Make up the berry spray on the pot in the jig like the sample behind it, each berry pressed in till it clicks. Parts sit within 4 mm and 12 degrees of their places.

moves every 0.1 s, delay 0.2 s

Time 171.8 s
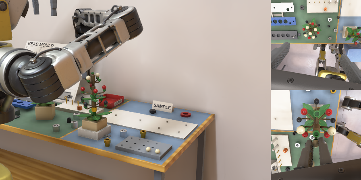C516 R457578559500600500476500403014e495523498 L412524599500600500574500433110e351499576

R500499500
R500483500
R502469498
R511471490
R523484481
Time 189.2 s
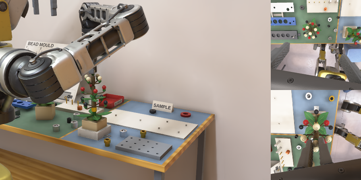C516 R463572556500600500476500403014e499521493 L412524599500600500574500433110e351499576

R500503499
R500505500500500500512
R500504500
hold
hold
R500498500
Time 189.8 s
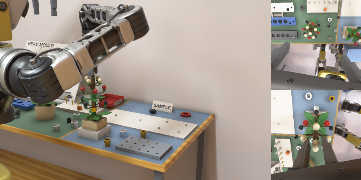C516 R463574556500600500476500403026e499522493 L412524599500600500574500433110e351499576

R500485499
R500472495500500500540
R499471480500500500540
R497479463499500500540
R496485454500500500531
R496489452
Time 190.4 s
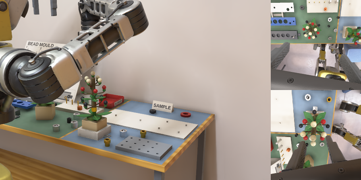C516 R463564550500600500476500403067e500516486 L412524599500600500574500433110e351499576

R497493458
R497495467
R498497482
R499499494
R500500500499500500500
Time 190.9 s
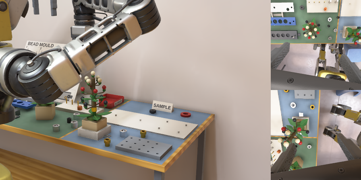C516 R461559528500600501476501403090e506514473 L412524599500600500574500433110e351499576

hold
hold
hold
hold
hold
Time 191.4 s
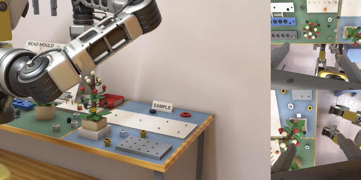C516 R461559528500600500476500403090e506514473 L412524599500600500574500433110e351499576

hold
hold
hold
hold
hold
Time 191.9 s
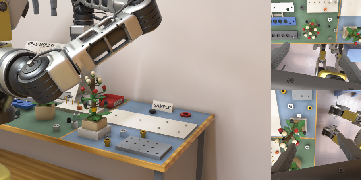C516 R461559528500600500476500403090e506514473 L412524599500600500574500433110e351499576

done
